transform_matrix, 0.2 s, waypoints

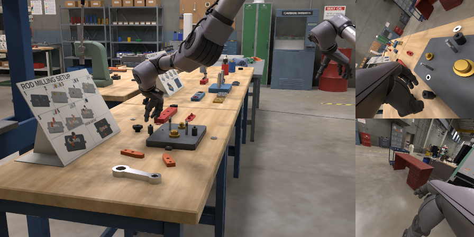R 419 -300 241, 34 -7 -94, -2 -100 7, 96, tips 15 -12 123, 26 105 124, 5 106 125, -16 106 122, -40 102 103. L 523 447 85, 22 22 -95, -70 72 0, 37, tips 15 -21 124, 23 -73 125, 5 -73 126, -11 -40 66, -27 -37 59. Base. Camera -838 726 440, 93 -27 -25, -28 -96 0
right matrix: 0.942 -0.015 0.335 0.419 0.008 -0.998 -0.067 -0.300 0.336 0.066 -0.940 0.241; gripper: 0.096; thumb: 0.015 -0.012 0.123; index: 0.026 0.105 0.124; middle: 0.005 0.106 0.125; ring: -0.016 0.106 0.122; little: -0.040 0.102 0.103
left matrix: -0.681 -0.698 0.224 0.523 -0.662 0.717 0.220 0.447 -0.314 0.001 -0.949 0.085; gripper: 0.037; thumb: 0.015 -0.021 0.124; index: 0.023 -0.073 0.125; middle: 0.005 -0.073 0.126; ring: -0.011 -0.040 0.066; little: -0.027 -0.037 0.059
base: 0.000 0.000 0.000

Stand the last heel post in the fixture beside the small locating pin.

right matrix: 0.940 -0.019 0.342 0.419 0.007 -0.997 -0.073 -0.300 0.342 0.071 -0.937 0.241
left matrix: -0.683 -0.691 0.236 0.523 -0.657 0.723 0.214 0.447 -0.319 -0.009 -0.948 0.077; thumb: 0.015 -0.020 0.124; little: -0.027 -0.038 0.058
